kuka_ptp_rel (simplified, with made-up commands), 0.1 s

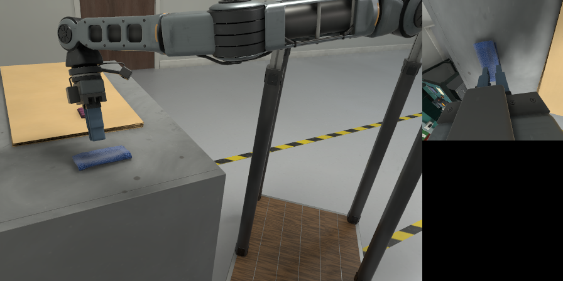R joints 45 83 98 56 -76 -100 -58, 590 -599 51, 28 29 -92, -63 -67 -40, 16. Torso joints 354. Camera 1194 -195 444, -85 -19 -49, -27 96 9

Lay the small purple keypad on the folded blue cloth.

PTP_REL {A1 -2.83, A2 -0.05, A3 -1.56, A4 3.18, A5 -0.55, A6 1.28, A7 -0.28}
GRIP(55.2)
SET_torso({t1 1.7})
